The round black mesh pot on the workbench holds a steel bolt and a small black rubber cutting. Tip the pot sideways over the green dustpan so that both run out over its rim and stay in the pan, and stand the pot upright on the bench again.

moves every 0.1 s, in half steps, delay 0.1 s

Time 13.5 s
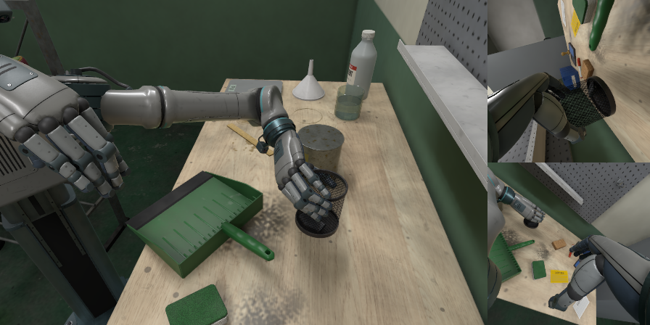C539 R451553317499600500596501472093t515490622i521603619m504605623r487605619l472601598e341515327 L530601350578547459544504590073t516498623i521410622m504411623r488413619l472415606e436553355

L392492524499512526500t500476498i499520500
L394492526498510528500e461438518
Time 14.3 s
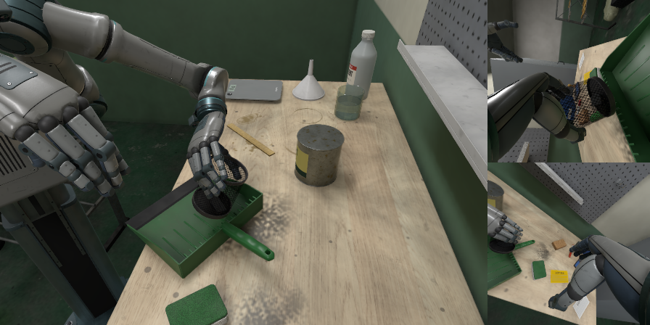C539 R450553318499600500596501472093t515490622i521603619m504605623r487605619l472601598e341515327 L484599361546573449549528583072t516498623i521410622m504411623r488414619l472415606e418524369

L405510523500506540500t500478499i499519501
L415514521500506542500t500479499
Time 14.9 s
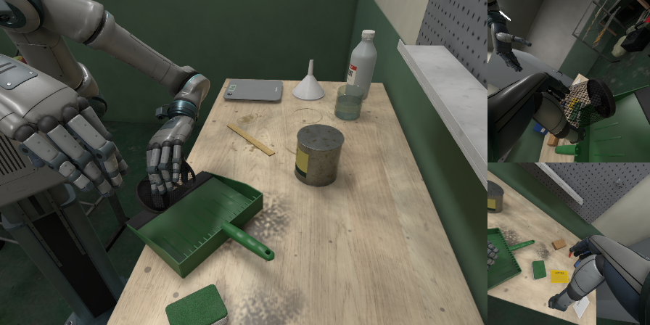C539 R450553317499600500596501472093t515490622i521603619m504605623r487605619l472601598e341515327 L458604367508585448537546581073t515499623i521410622m504411623r488414619l472415606e414517378

L490528503504502540500e558516501
L500528502504502540500t502475498e564524498
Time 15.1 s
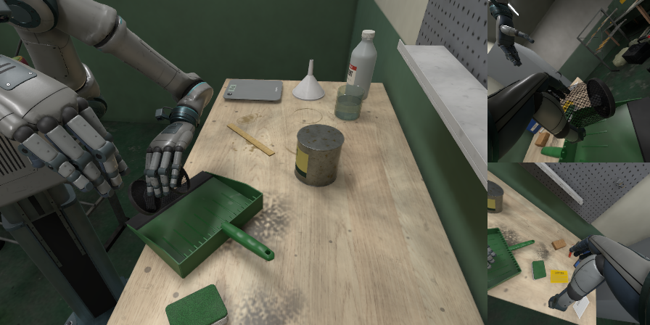C539 R450553317499600500596501472093t515490622i521603619m504605623r487605619l472601598e341515327 L455607367495585448530551581073t515498623i521410622m504411623r488415619l472415606e419518379

L506530500502500540500
L510530501502500538500t502477498
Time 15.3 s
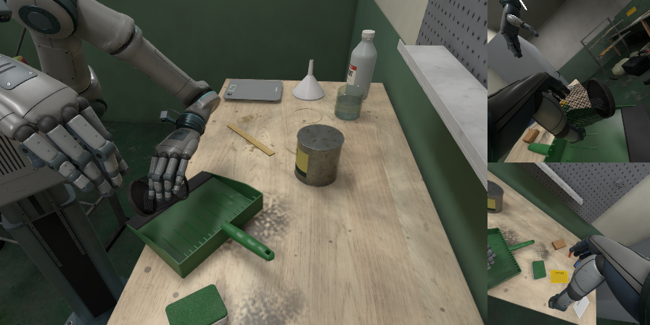C539 R450553317499600500596501472093t515490622i521603619m504605623r487605619l472601598e341515327 L455610367482584449523554581073t515498623i521410622m504411623r487415619l472415606e426520379

L514528501502500538500
L514526501502500538500t502478498i500518500m500499500
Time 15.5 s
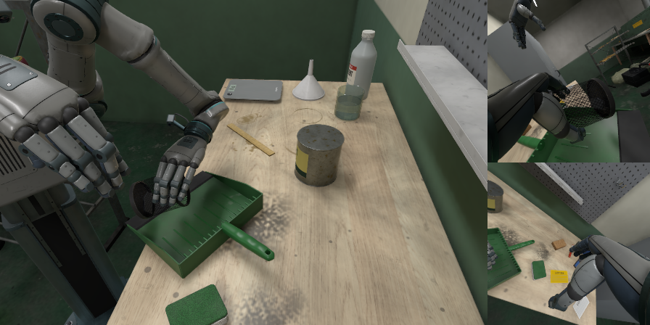C539 R450553317499600500596501472093t515490622i521603619m504605623r487605619l472601598e341515327 L456614367470581450515556582073t515498623i521410622m504411623r487415619l472415606e434523380

L514520499502498538500
L514512499504498538500t502479499i500518501e547524527
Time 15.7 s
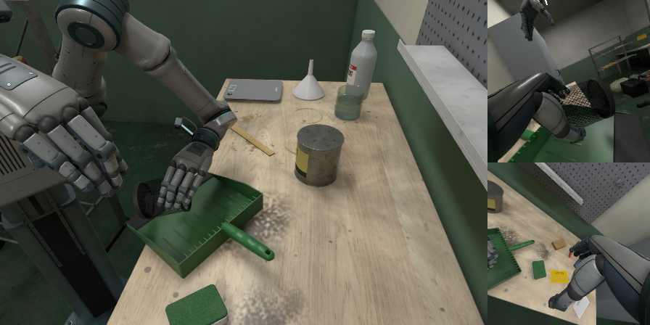C539 R450553317499600500596501472093t515490622i521603619m504605623r487605619l472601598e341515327 L457616367459576450506557582073t515498623i521410622m504411623r487415619l472415606e441527381

L516504499504500540500t502480499e542518538
L516498501502500538500e538514542
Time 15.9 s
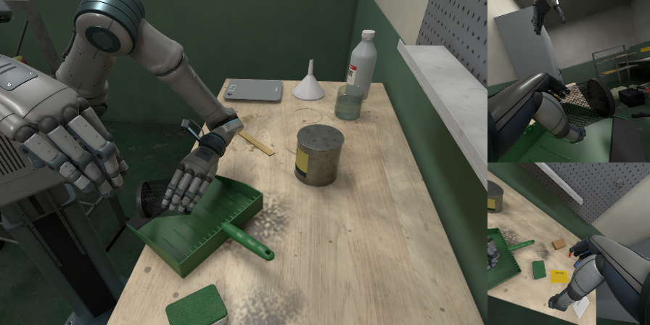C539 R450553317499600500596501472093t515490622i521603619m504605623r487605619l472601598e341515327 L458617367448570451497556583073t515498623i521410622m504411623r488415619l472415606e446530384

L516494501502500538500t503476498i499520500e534514540
L516492499502500538500t503474498m500501500e534514544
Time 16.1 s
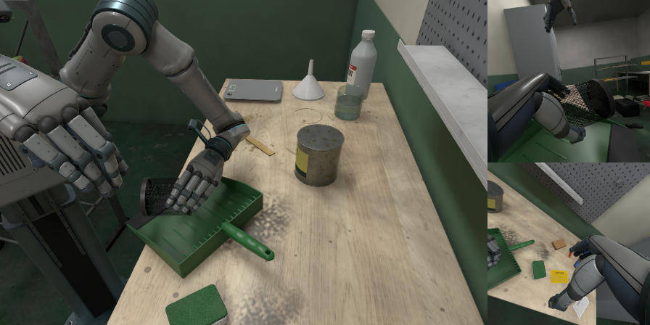C539 R450553317499600500596501472093t515490622i521603619m504605623r487605619l472601598e341515327 L460617367438562452490555583073t515498623i521409622m504411623r488415619l472415606e450531388

L518492499502498538500t503475498i499521500e531514550
L516492499502498538500e527516546
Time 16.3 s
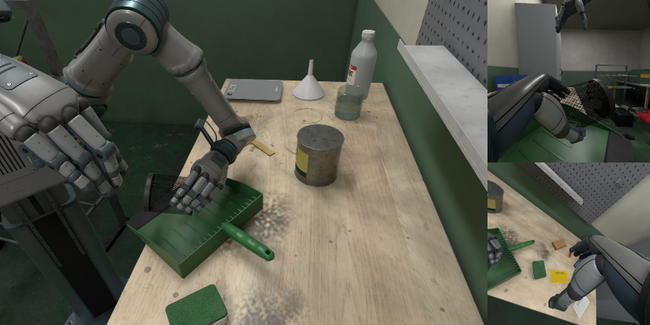C539 R450553317499600500596501472093t515490622i521603619m504605623r487605619l472601598e341515327 L461616367430552452482552583073t515498623i521410622m504411623r487415619l472415606e454533393

L514490501502500538500e524516541
L512488501502500536500t503476498i500520500e520516535
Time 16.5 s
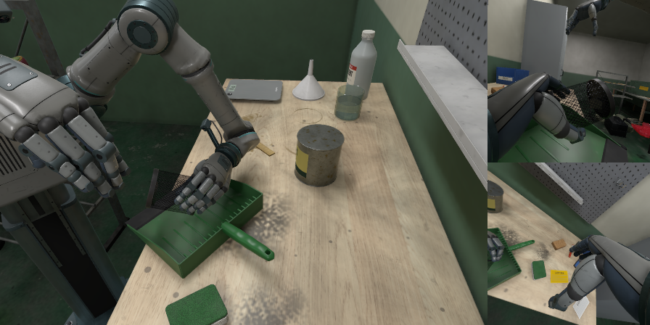C539 R450553317499600500596501472093t515490622i521603619m504605623r487605619l472601598e341515327 L463615367423542452474548584073t515498623i521410622m504411623r487415619l472415606e457535398

L510488499502498532500t504477498i500519500m500499500e516512533
L506488498502500528500e512510531
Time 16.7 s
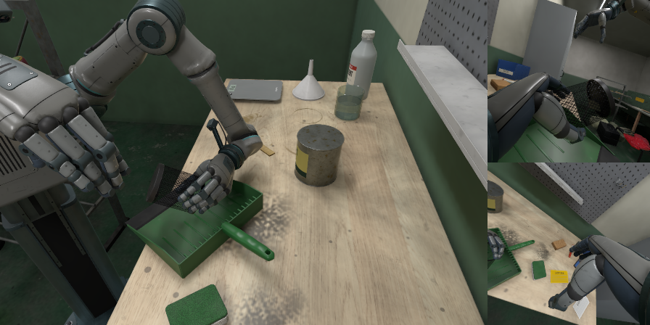C539 R451553317499600500596501472093t515490622i521603619m504605623r487605619l472601598e341515327 L464613367418532452468544584073t515498623i521410622m504411623r487415619l472415606e459537402

L504490500501500522500t503479499i499518501e509508525
L502492500501500518500t502480499m500499500e505506518
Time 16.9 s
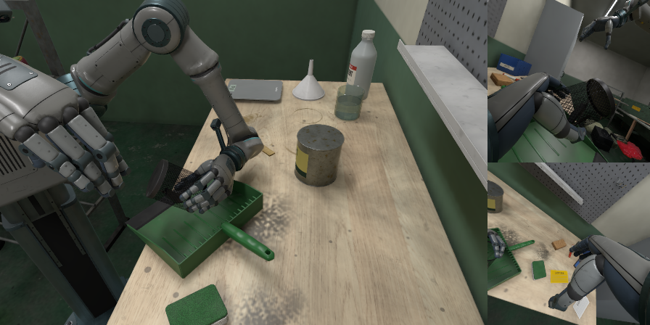C539 R450553317499600500596501472093t515490622i521603619m504605623r487605619l472601598e341515327 L464611367415524453464540584073t516498623i521410622m504411623r487415619l472415606e460538405

L500494500t502481499
Lt502476498i500520500m500501500
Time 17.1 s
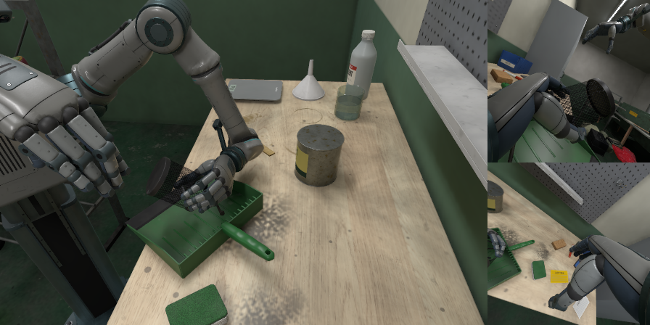C539 R450553317499600500596501472093t515490622i521603619m504605623r487605619l472601598e341515327 L465611367414519453462537584073t516498623i520409622m504410623r487415619l472415606e461538407

Lt502475498i500521500
hold
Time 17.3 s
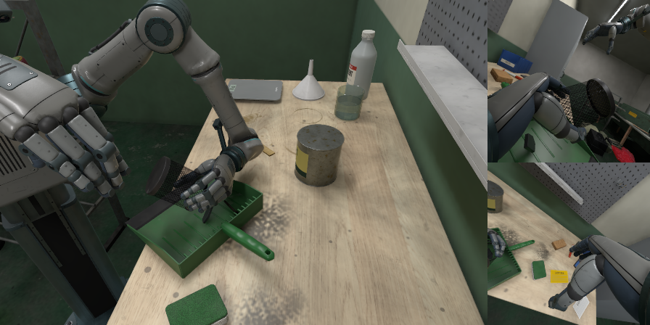C539 R450553317499600500596501472093t515490622i521603619m504605623r487605619l472601598e341515327 L465610367414519453462537584073t516498623i521409622m504411623r487415619l472415606e461538408

hold
L500498500501498490500
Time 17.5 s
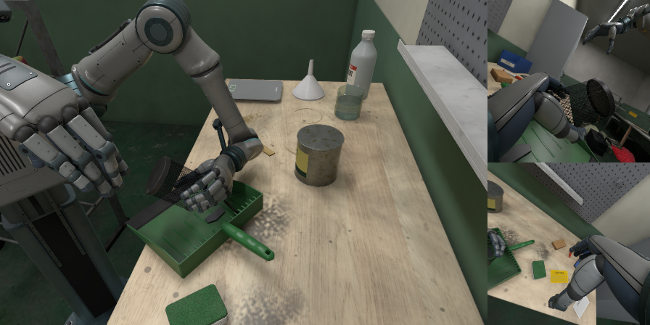C539 R450553317499600500596501472093t515490622i521603619m504605623r487605619l472601598e341515327 L465610367414519453462537584073t515498623i521410622m504411623r487415619l472415606e461538408

L502496500501498480500t502477498i500520500
L502492500502498472500
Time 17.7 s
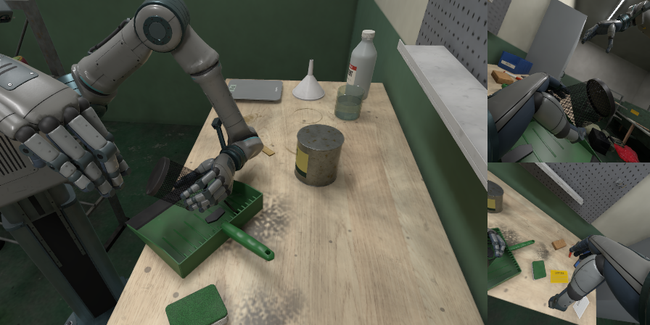C539 R451553317499600500596501472093t515490622i521603619m504605623r487605619l472601598e341515327 L465610367415523452463539584073t515498623i521410622m504411623r487415619l472415606e460537407

L502492502504498466500t502479498i499519500m500499500
L502492500504496464500t502480499i499518501
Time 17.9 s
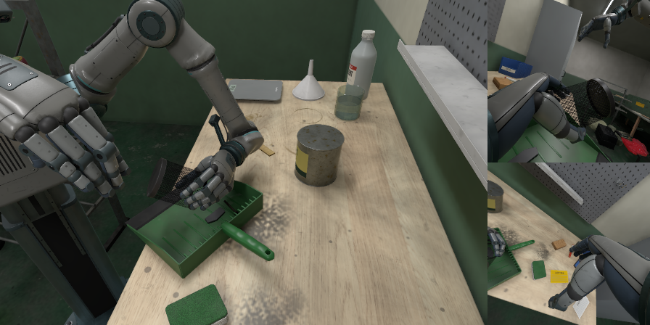C539 R450553317499600500596501472093t515490622i521603619m504605623r487605619l472601598e341515327 L465610367419533452467542584073t515498623i521410622m504411623r487415619l472415606e458535406

L502492500504496464500t502482499i499517501m500498500
L502488502504498462500i500517501
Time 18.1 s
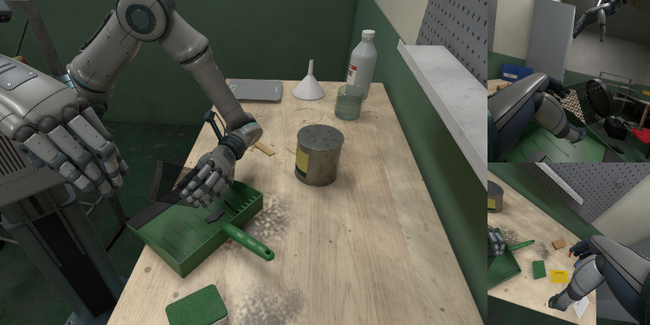C539 R450553317499600500596501472093t515490622i521603619m504605623r487605619l472601598e341515327 L466610367425545451472545585073t515498623i520409622m504411623r487415619l472415606e455531405

L502486502504498462500t503477498i500520500m500501500
L502486500504498464500t503475498i500521500
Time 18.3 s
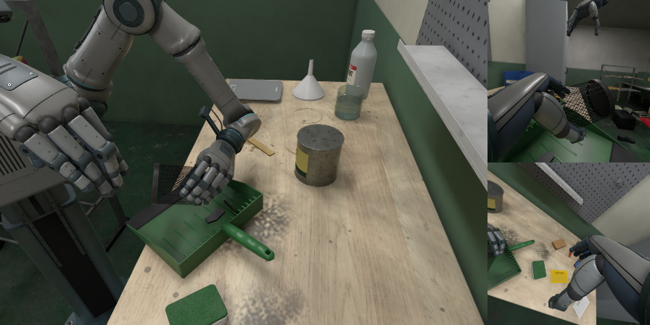C539 R451553317499600500596501472093t515490622i521603619m504605623r487605619l472601598e341515327 L466609367433556451478547585074t515498623i520409622m504410623r487415619l472415606e451527403

L502486500504498464500
L502484500504498464500
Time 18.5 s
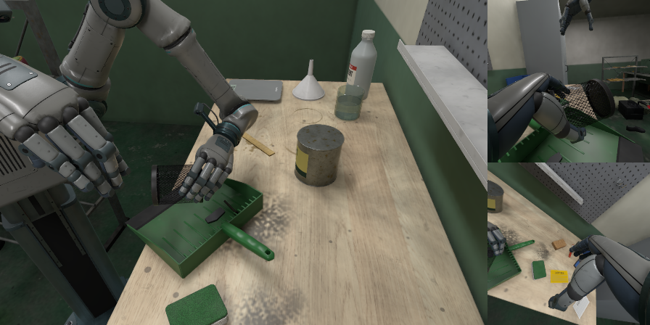C539 R450553317499600500596501472093t515490622i521603619m504605623r487605619l472601598e341515327 L467608367442565452483549586073t516498623i521410622m504411623r488415619l472415606e447524401

L506482498504496464500t502477498i500519500
L514478495504496464500t502478498m500499500
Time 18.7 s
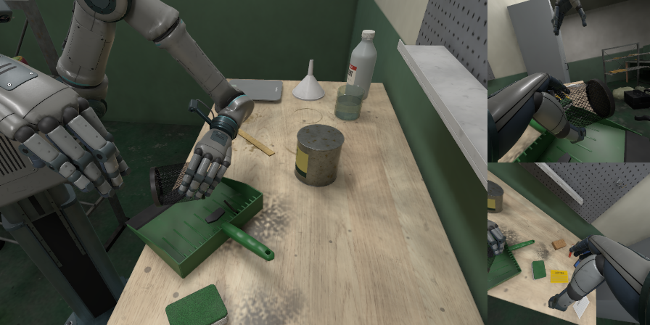C539 R450553317499600500596501472093t515490622i521603619m504605623r487605619l472601598e341515327 L467606367452573452489549586073t516498623i521410622m504411623r488415619l472415606e442520400

L523476491506498462500t502480499i500518501
L533476486506498462500t502481499
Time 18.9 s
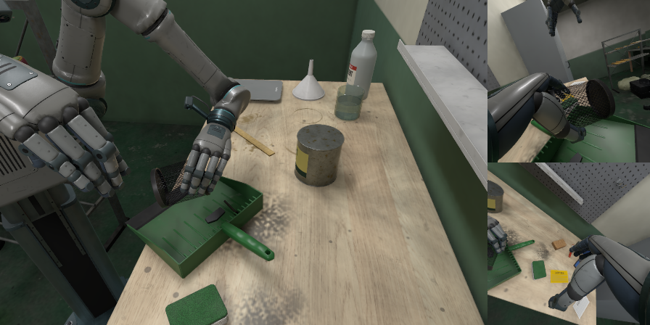C539 R450553317499600500596501472093t515490622i521603619m504605623r487605619l472601598e341515327 L470604367463580453495549587073t516498623i521410622m504411623r488415619l472415606e436518398

L541476482506498464500t502482499i499517501m500499500
L553476479506496464500t502477498i499519500m500500501
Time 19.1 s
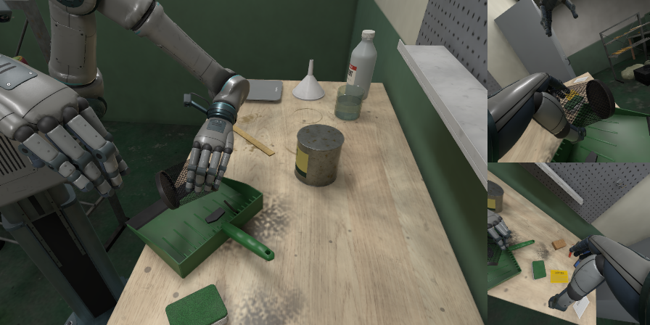C539 R450553317499600500596501472093t515490622i521603619m504605623r487605619l472601598e341515327 L474602365475586455501547588073t516498623i521409622m504410623r488415619l472415606e432516395

L561478475506496464500t502475498i499521500m500501500
L570480472506496462500
